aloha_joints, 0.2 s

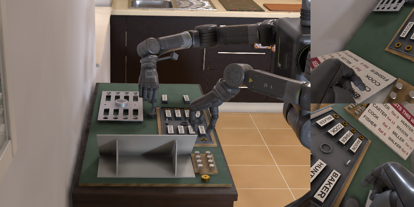R joints 81 30 -81 69 111 -68 -60, 543 -95 67, -1 0 -100, -3 100 0, 41, tips 15 8 125, 15 85 126, 6 44 74, -10 40 66, -21 39 60. L joints 95 84 -90 127 78 -57 22, 402 301 145, 0 0 -100, -91 41 0, 14, tips 15 -26 124, 15 -68 125, 7 -43 74, -10 -40 66, -21 -39 59. Torso joints 282. Base. Camera 607 1761 804, -4 -93 -37, -100 3 3
[1.659, 1.472, -1.572, 2.220, 1.362, -0.991, 0.389, 0.15, 0.015, -0.026, 0.124, 0.015, -0.068, 0.125, 0.007, -0.043, 0.074, -0.010, -0.040, 0.066, -0.021, -0.039, 0.059, 1.408, 0.528, -1.414, 1.208, 1.934, -1.189, -1.045, 0.43, 0.015, 0.008, 0.125, 0.015, 0.085, 0.126, 0.006, 0.044, 0.074, -0.010, 0.040, 0.066, -0.021, 0.039, 0.060, 0.282, 0.000, 0.000, 0.000]

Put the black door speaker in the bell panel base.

[1.659, 1.473, -1.572, 2.221, 1.362, -0.991, 0.389, 0.15, 0.015, -0.027, 0.124, 0.015, -0.068, 0.125, 0.006, -0.043, 0.074, -0.010, -0.040, 0.066, -0.021, -0.039, 0.059, 1.386, 0.520, -1.415, 1.183, 1.924, -1.185, -1.075, 0.43, 0.015, 0.008, 0.125, 0.015, 0.085, 0.126, 0.006, 0.044, 0.075, -0.010, 0.040, 0.066, -0.020, 0.039, 0.059, 0.282, 0.000, 0.000, 0.000]
